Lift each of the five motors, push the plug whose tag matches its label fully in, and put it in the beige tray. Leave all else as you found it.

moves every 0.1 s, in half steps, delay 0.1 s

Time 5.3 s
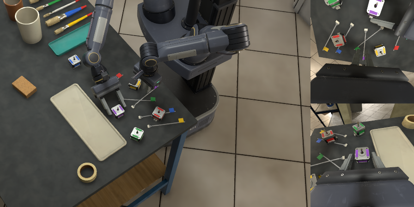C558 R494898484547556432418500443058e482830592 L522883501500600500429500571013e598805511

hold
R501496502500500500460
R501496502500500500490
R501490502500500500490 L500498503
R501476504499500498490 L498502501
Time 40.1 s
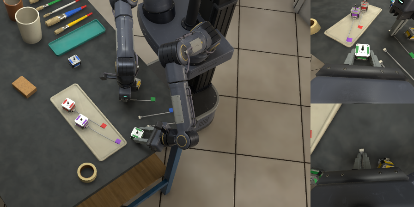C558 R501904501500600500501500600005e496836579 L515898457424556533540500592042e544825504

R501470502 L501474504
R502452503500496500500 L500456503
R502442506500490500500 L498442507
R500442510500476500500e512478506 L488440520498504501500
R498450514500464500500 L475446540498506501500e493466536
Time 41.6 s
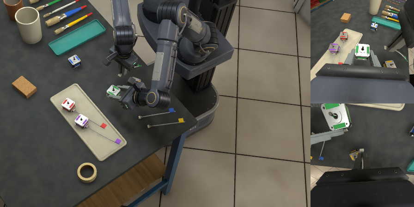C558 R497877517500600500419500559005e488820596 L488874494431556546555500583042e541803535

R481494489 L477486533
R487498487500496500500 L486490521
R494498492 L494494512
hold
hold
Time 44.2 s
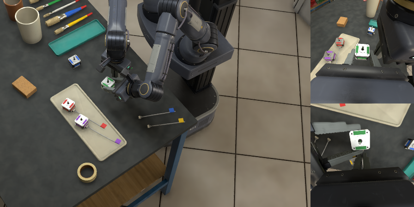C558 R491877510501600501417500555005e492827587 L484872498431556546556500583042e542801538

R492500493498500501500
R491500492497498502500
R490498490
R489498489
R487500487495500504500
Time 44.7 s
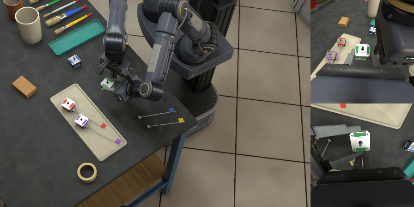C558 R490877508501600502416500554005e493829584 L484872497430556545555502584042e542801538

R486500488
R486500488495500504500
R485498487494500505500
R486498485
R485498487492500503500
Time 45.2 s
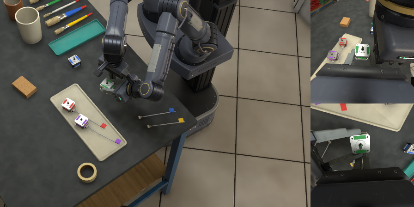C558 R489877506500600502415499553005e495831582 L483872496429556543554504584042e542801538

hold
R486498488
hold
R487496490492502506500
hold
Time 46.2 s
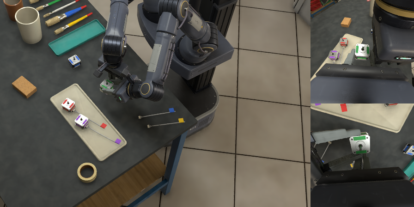C558 R489877506500600502415499553005e495831583 L484872496429556543554504584042e542801538

R507494515496504501500
R510494515498504501515
R507496512500502500500
hold
hold
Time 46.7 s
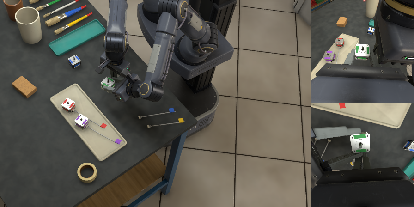C558 R490877509500600501417499555011e492828586 L484872499432556547556500583042e542801538

hold
hold
R504496505 L500496500
R507486512 L500498490
R510476523498500501537 L500502477501496502500
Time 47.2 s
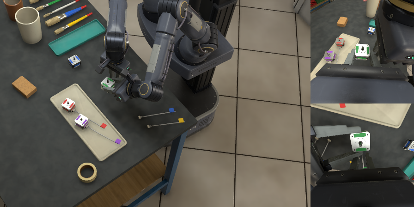C558 R491876509500600501417500555020e492827587 L484872498432556547556500583042e542802537

R504470538497494502500 L499508450501484502500e486518478
R491472547491486505500 L496512424500470500500e483522475
R462486552477468510500 L493516404498460501500e485524471
R439504552465454514500 L494516398498454501500e487524470
R423518550458444515500 L495516392500452500500
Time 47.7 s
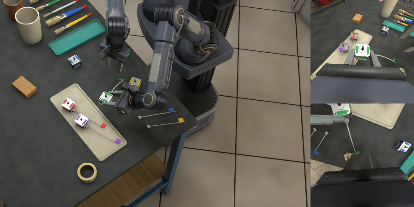C558 R485872520494599486407500537056e481816607 L483876478421555528533500594042e538807531

R422524546456442512500 L496518391500452500500
R424528542455442507500 L496518388500452500500
R428526541456442502500 L497520393498452501500e480532478
R430526540454442496500 L499524404498456501500e476534479
R429526543453442491500 L500534419500464500500
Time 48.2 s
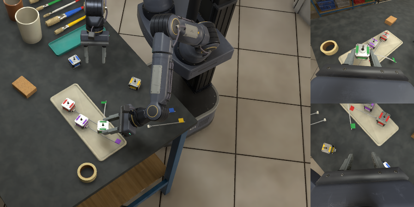C558 R466879530507585448401500486057e462822639 L482882451417556495493500600042e534814524

R429524545455442487500 L499544447500478500500
R432522546458444485500 L500554477498490501500
R436522545464450483500 L502554496
R444520542471458482500 L503544500e486528488
R456516532481472489500 L503530500
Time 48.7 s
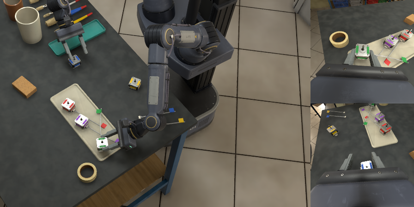C558 R448885541545560434417500444057e447858654 L482895443418555486483500599042e531822518

R473512521492488496500 L501516502500500500511
R489504511
hold
hold
L501502502
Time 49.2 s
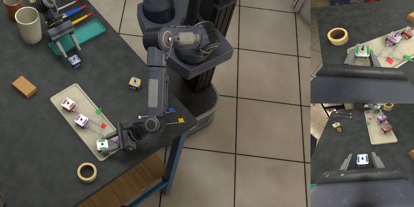C558 R444886544550556434421500439057e447862654 L482897443418555486483500599052e530823518

hold
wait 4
R503500500 L503496500
hold
hold
R503498500
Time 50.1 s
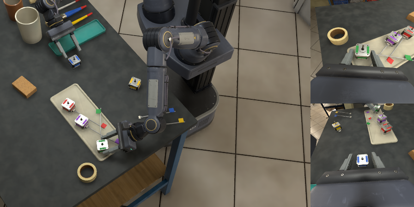C558 R445887544550557434420500439057e447862654 L482897443418555486483500599053e530823518

hold
L501496502
L501484502
L504470502500500500467
R501498502 L508456507496498501500
L513452510491492502500
L524460517480476503500e504452560
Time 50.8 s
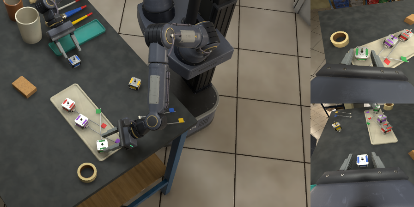C558 R445887544550557434420500439057e447862654 L483890444418555482481503598045e533817522

L534478524470460501500e495450585
L547494534467448490500e482456610
L560506537474442480500e472472626
L566514545488444466500e485476624
L567516547502450458500e518464595
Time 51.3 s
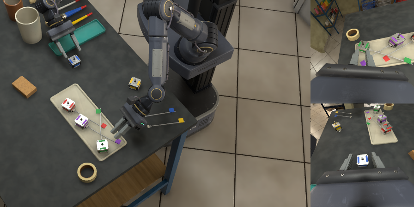C558 R444887544550557434421500439057e447862654 L495889452442555440445527579020e530807549

L551512536508466465500e548456541
R503498500500500500500 L530506519510484480500e558460493
L520518512512494486500e575458449
L515526513513496487500e607458409
L514504512509496488500e637462393
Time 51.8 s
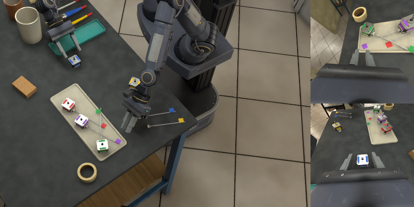C558 R444886544550556434421500439057e447862654 L503894459465571439439533572020e547797546

L511480507504498492500e620476419
L512482509504498492500e574490452
L512500516507498489500
L512504516510498490500
L514504515510498490500
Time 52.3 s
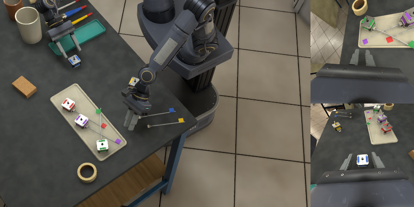C558 R444887544550556434421500439057e447862654 L506891461473577442440534573020e566793533

L523506520519500482500
L534512537533506471500
L543514548545514467500
L543512555551524465500
L540510555554532468500
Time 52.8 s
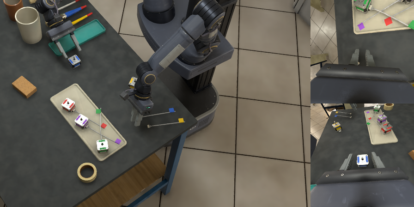C558 R445887544550556434421500439057e447862654 L514894470490595469454523586020e574795526

L538508552550534476500
L535506544540530484500e507516469
L530504535525520490500e510510480
L522504521512510493500e510506490
L513502513505504496500
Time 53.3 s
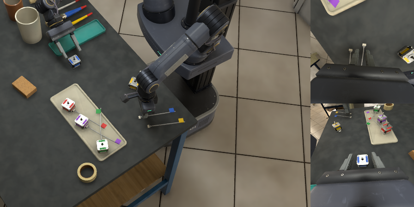C558 R445887544550557434421500439057e447862654 L522896480500600499476501597020e577797521

hold
hold
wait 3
R501514502 L500508500
R502530503499500498500 L498520501501498502500
R502546503 L498530501
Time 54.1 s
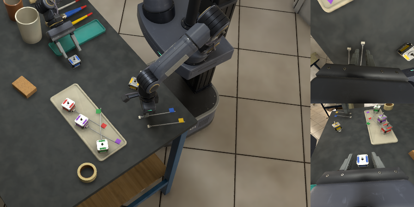C558 R445889544550556434421500439057e446864654 L522897481500600500476500597020e576798520

R502550503 L501532502e494512479
R501542502 L501526502498500501500e496510482
R501526502500500500460 L501518502498500501480e496508488
R501510502500500500460
R501502502500500500460
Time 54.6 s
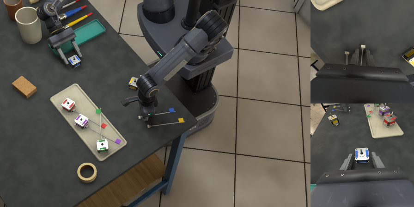C558 R445898544551556434421500439057e446869655 L522904481500600500476500597020e575800517

hold
R501500502500500500460
R501500502500500500460
R501498502500500500490
R501486502500500500490 L501488502
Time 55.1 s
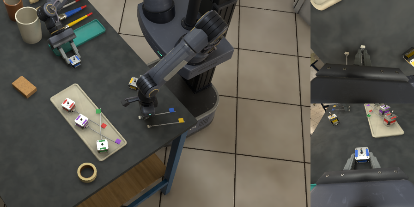C558 R445898544551556434421500439042e446869655 L522904481499600500476500597005e576800517

R501472502500500500490 L501476502
R504450499 L501458502
R508438494498502501500 L499444506
R524438476498514501500 L487440523500506500500
R539446456499528498500 L474442541500514500500
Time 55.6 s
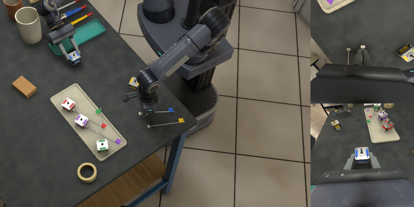C558 R446887542548556432418500442042e447863654 L521893482499600500477500597005e579797521

R554456440499538498500 L460448556500520500500
R561464432500544500500 L453452567500522500500
R566466428500548500500e526388475 L450456572500524500500
R564468429500546500500e544364455 L450460569500524500500
R564470432500544500500 L450466562502522499500
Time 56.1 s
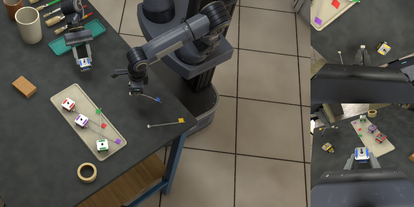C558 R461879525520556420403501477042e452839650 L509881499499600500496500600005e578795525

R560472438498544501500 L448470553502518499500
R554472445498538501500e604362419 L451478538500514500500
R545472454498530501500e605392423 L457488523
R533480467500518500500 L467494513
R524482479497510500500 L475498507
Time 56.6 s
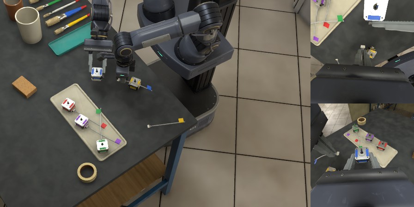C558 R474873511496556417400500505042e475808631 L497877507500600500506500600005e570796524

R509490493 L487498503
hold
R501498502 L501498502
hold
L503498500500502500500
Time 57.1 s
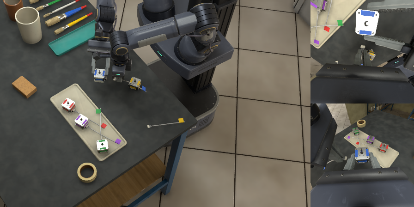C558 R475872510495556417400501507042e478806630 L495877507500600500506500600005e569797524

L501498502
hold
hold
hold
L492498503500498500500
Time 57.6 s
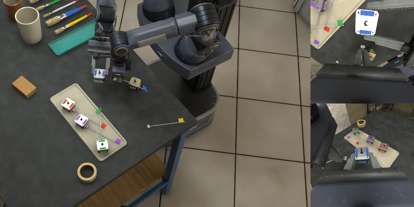C558 R475872510495556417400501507042e478806630 L495876507500600500507500600005e569797524

L482498506500496500500
L475498507
L474500505
L480498503
L487500503
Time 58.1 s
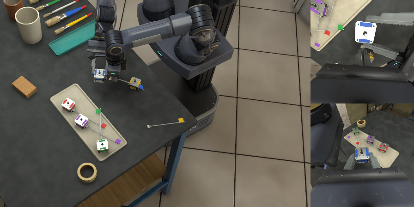C558 R475872510495556417400501507042e478806630 L489877508500600500505500600005e564799523

hold
hold
hold
hold
hold
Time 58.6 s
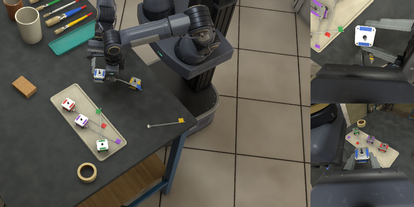C558 R475872510495556417400501507042e478806630 L489877508500600500505500600005e563799523

L500498503
L498496501499502498500
L494498502
L492498503
L490498503
L487498503
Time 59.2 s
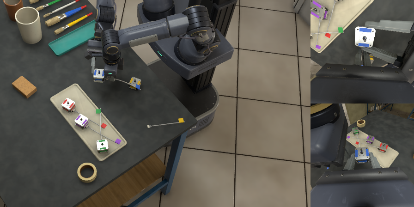C558 R475872510494556417400500507042e479806630 L487876508501600500506500600005e562800522

L485498504500500503500
L484498502501502504500
L484498502
L481498502499502506500
L481498505
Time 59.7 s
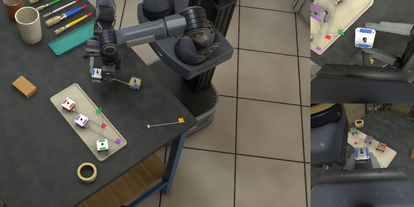C558 R473872510492556417400499509042e480805629 L485877508502600501507499600005e559801522

L480498503
L480498503501502507500e494508489
L480498503e497510487
hold
hold
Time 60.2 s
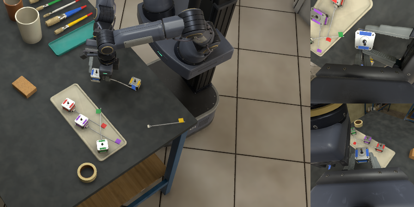C558 R472872510491556418400498510042e480805629 L483877508501600500508499600005e558802520

hold
hold
hold
L498496504499500506500
L510496503498498504500
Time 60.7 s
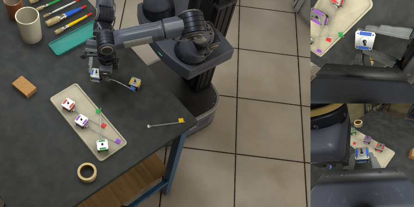C558 R472872510491556418400498510042e480805629 L483877508501600500508499600005e559802520

L520496502500496503500
L520496502500498500515
L514496502
hold
hold
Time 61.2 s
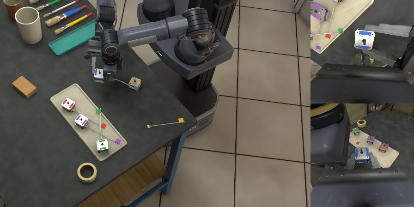C558 R475872510495556417400501507042e478807630 L487876508501600500507500600012e562800521

hold
hold
R500498500 L504498502
R497502492500502500500 L511490501
R492508483500508500500 L520480500500498500500
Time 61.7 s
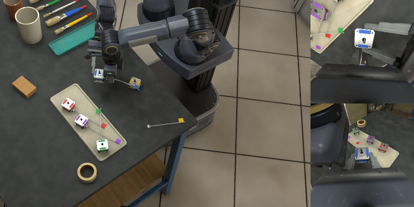C558 R475872509495556417400501507042e478807629 L488876508501600500506500600020e563800521

R486512475500518500500 L533474494
R483516468500524500500 L545476485500498500500
R480514465500530503500 L551484478500496500500
R474514464500534503500 L554502465500494500500
R473508463498536501500 L556516458500492500500
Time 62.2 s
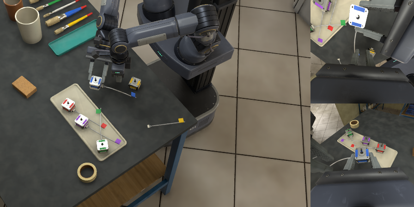C558 R471877501479556420403500525042e502801610 L497872504501600500504500600020e573797523

R469516461498540501500 L559528449500490500500
R465522456498544501500 L561538442500488500500
R471526459500542503500 L566546435500486500500
R475530469498538501500e553554431 L566548435498486501500
R484538482498528501500e540552444 L566550435498486501500
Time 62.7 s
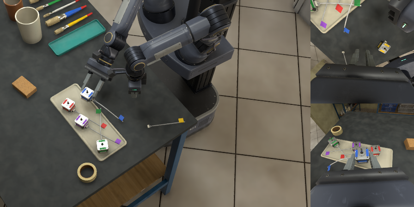C558 R463883490453556432418500557042e523811589 L513881489501600501494499600020e580797521

R491550492498514501500e536550452 L566548435498488501500
R497554500e535546460 L562546439500488500500
R500548503 L554540445500490500500
R498536504500502500500 L542532457
R500520503500502500511 L529520472
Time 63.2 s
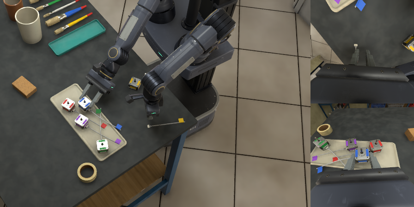C558 R461896488447556436423500564042e531821580 L529893473500600501483499599020e583799518

R501508502 L516508488497498500500
R501502504
L501498502
hold
hold
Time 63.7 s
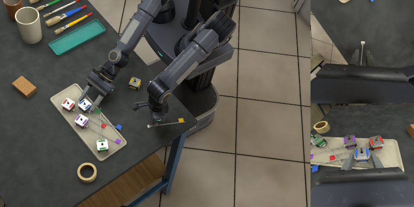C558 R461898488446556437424500565053e532822579 L532896470500600500482500598020e583799517

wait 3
L498498504
R499498506
hold
hold
R501496502
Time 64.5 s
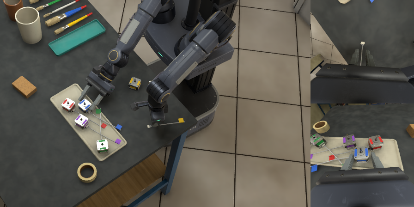C558 R461898489446556437424500565053e532822579 L531896470500600500482500598020e583799517

R501484502
R502470503
R506454508500498500500
R510452510
R509466508
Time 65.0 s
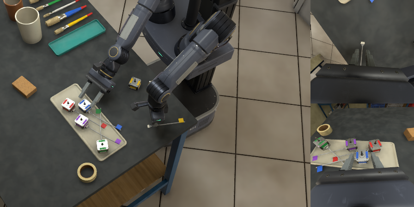C558 R462890489447556436423500564053e529816584 L531896471500600500482500598020e583799517

R505486503e481486512
Re472492509
Re466492509
Re463494511
Re457492513
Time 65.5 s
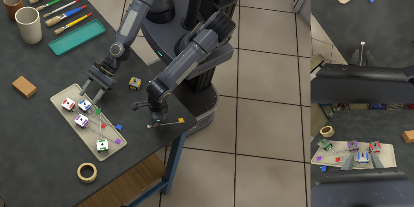C558 R463888489447556437423500564053e522813587 L531895470500600500482500598020e583799517

Re453496514
R501498504500500500504e448496515
R521494517500496500500e472486522
R553488535500488500500e512466531
R582488550500482500500e528456542
